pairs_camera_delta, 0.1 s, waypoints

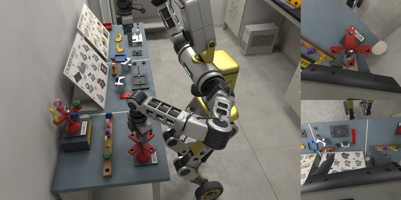R -110 -307 1167, 4 74 67, 26 64 -72, 110. L -38 157 983, 4 74 67, 54 55 -64, 36. Base. Camera 915, -4 -74 -67

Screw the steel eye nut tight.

R: position x=+0 y=+0 z=+0 | L: position x=+0 y=+0 z=+0 rotation rx=-1.9 ry=-38.6 rz=-34.5 | base forward=+0 left=+0 turn_left=+0.0
